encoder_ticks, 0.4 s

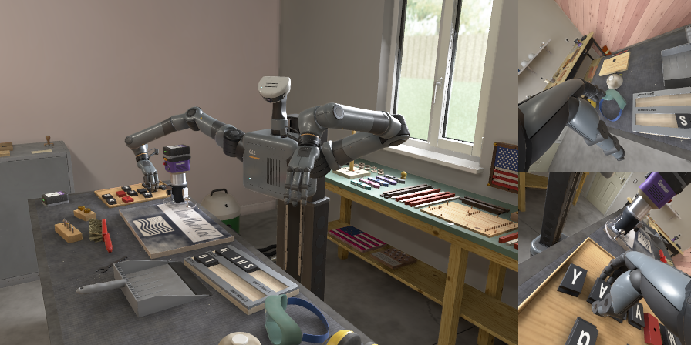R joints 78 114 -120 64 158 -91 -132, 233 -668 24, 0 3 -100, 21 98 3, 45, tips 17 14 124, 26 76 125, 6 75 125, -13 40 66. L joints 68 133 -51 115 -77 70 -145, 427 413 289, 0 0 -100, -90 -43 -1, 96, tips 17 13 122, 29 -106 123, 6 -107 125, -18 -107 121. Torso joints 634. Base. Camera 1333 1165 674, -68 -68 -27, -71 71 1
2936,3341,680,2771,3841,1012,544,45,17,14,124,26,76,125,6,75,125,-13,40,66,2825,3567,1463,3361,1177,2842,401,96,17,13,122,29,-106,123,6,-107,125,-18,-107,121,634,0,0,2048

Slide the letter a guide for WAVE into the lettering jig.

2939,3347,686,2775,3834,1009,550,28,18,29,122,26,70,123,6,70,123,-13,40,62,2825,3567,1463,3361,1178,2841,401,96,17,13,122,29,-106,123,6,-107,125,-18,-107,121,634,0,0,2048
